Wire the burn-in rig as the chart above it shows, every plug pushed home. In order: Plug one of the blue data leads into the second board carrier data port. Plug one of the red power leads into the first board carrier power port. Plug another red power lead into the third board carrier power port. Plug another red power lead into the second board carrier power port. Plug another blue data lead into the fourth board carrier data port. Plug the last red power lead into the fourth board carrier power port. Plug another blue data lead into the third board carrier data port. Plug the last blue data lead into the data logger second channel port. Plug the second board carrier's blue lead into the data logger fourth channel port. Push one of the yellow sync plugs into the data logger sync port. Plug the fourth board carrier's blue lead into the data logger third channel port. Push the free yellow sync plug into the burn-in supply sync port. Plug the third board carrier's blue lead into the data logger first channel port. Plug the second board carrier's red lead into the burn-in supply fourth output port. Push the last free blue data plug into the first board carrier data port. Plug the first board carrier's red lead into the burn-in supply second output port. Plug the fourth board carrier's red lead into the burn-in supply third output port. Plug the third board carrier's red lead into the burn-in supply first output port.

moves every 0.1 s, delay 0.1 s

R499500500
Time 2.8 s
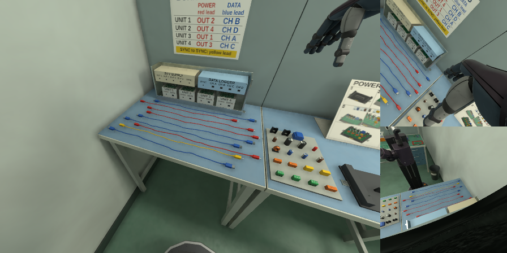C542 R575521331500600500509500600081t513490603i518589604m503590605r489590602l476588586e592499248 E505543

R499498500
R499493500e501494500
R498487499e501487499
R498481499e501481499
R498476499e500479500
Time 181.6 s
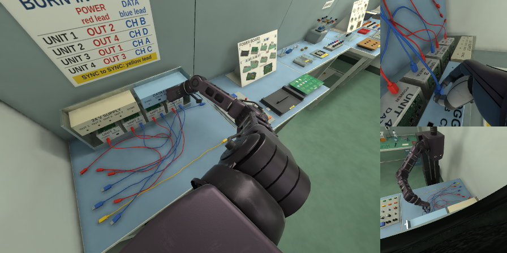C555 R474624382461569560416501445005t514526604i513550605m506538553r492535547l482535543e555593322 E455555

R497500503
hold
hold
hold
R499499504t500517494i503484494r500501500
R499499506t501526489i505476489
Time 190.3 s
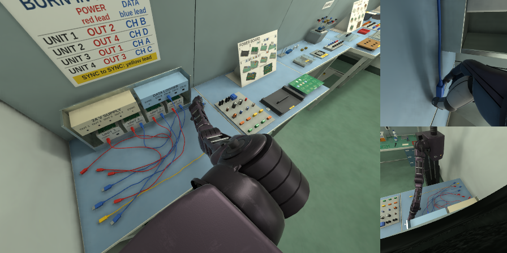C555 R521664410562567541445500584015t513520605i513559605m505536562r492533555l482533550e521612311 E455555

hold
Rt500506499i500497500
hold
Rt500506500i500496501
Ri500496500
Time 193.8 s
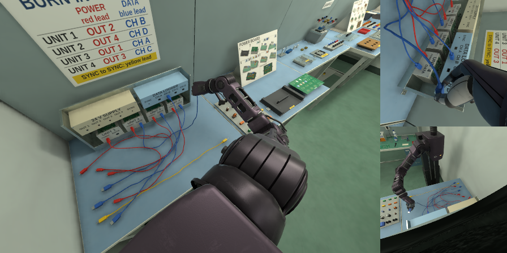C555 R510618387491569572402506482004t512528605i513552605m505538553r491535547l482535543e570598307 E455555

R489504496499481503500
R487507500498481502500
R485509504498483502500
R483510512499488502500
R483510517500494501500
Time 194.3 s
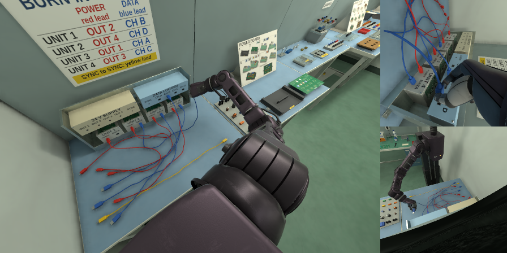C555 R502621387463570562414500448004t512528605i513552605m505538553r491535547l482535543e562596315 E455555

R487507515
R492504510
hold
hold
R500499499
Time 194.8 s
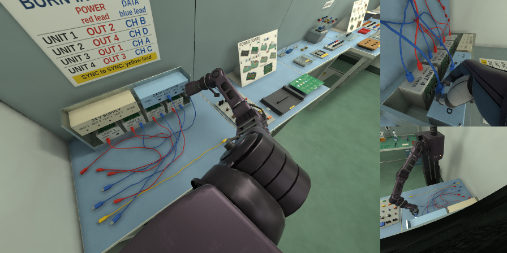C555 R498624393461569560416500445004t512528605i513552605m505538553r491535547l482535543e556596319 E455555

hold
R499499499500499500500
R498499500500496500500
R498499502501493500500e493492509
R498499502501492501500
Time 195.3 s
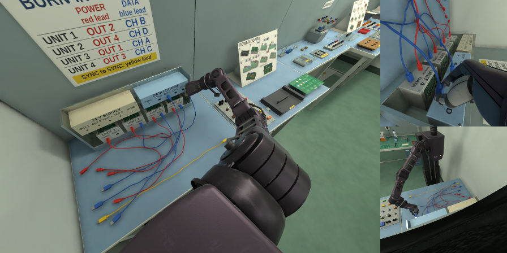C555 R497624393458569559418500442004t512528605i513552605m505538553r491535547l482535543e554594321 E455555

R499499501500493501500e495491509
R499499500500495500500
R499498500500497500500
hold
hold
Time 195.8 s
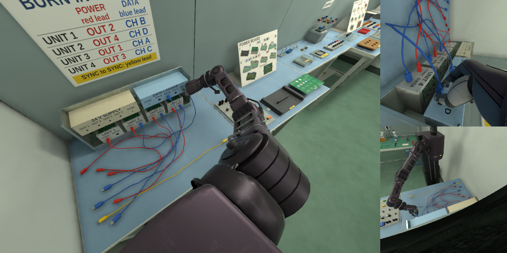C555 R497624394452569555424499435004t512528605i513552605m505538553r491535547l482535543e552592324 E455555

hold
R500500500e502495502
R500500501t503516494r500501499e502494502
R499499501e501495503
R498499501e500496503
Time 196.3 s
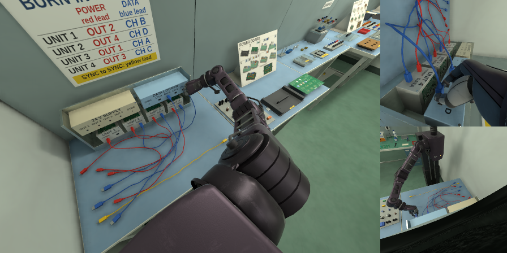C555 R497624395452569555424499435004t512528604i513552605m505538553r491535547l482535543e553590324 E455555

R497499501501503500500e502498501
R496499501501506500500
R497499501501509501500
R498500502502510501500
R498500503502506501500
